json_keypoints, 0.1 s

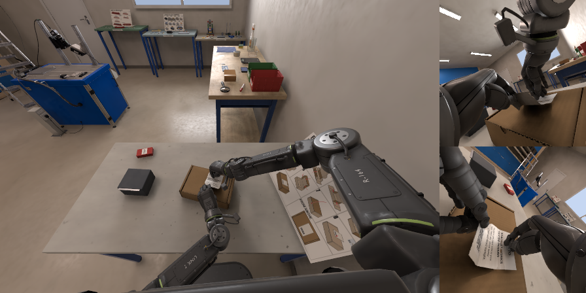R 508 -9 82, 10 10 -99, 69 71 14, 0, tips 13 46 100, 21 40 104, 3 39 103, -10 42 102, -23 44 92. L 434 15 109, 80 2 -60, -55 -38 -74, 0, tips 12 -42 102, 15 -47 106, 3 -40 103, -10 -39 101, -23 -40 92. Base. Camera 131 -7 701, 67 -5 -74, -7 -100 0
{"right": {"points": [496.0, -21.5, 200.8, 500.8, -16.5, 80.5, 514.6, -2.3, 83.3], "thumb": [12.8, 45.5, 100.5], "index": [20.8, 39.9, 104.3], "middle": [2.8, 38.6, 103.4], "ring": [-10.4, 42.2, 102.4], "little": [-23.0, 43.8, 92.0]}, "left": {"points": [338.1, 13.2, 180.8, 428.4, 11.6, 101.1, 439.4, 19.1, 116.0], "thumb": [11.6, -42.1, 101.8], "index": [14.8, -46.8, 106.3], "middle": [2.8, -39.8, 103.4], "ring": [-9.6, -39.5, 100.7], "little": [-22.7, -40.3, 91.7]}, "base": [0.0, 0.0, 0.000]}

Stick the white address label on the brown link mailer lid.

{"right": {"points": [494.9, -22.7, 196.0, 499.3, -18.1, 75.7, 513.2, -3.9, 78.5], "thumb": [14.6, 56.1, 94.5], "index": [16.8, 31.6, 100.4], "middle": [3.5, 36.0, 102.1], "little": [-23.0, 44.7, 91.9]}, "left": {"points": [338.9, 13.6, 180.5, 429.3, 12.1, 100.9, 440.3, 19.7, 115.8], "thumb": [14.3, -52.4, 96.9], "index": [16.3, -33.6, 101.2], "middle": [3.5, -38.1, 102.5], "ring": [-9.6, -39.6, 100.7], "little": [-22.8, -40.2, 91.7]}}
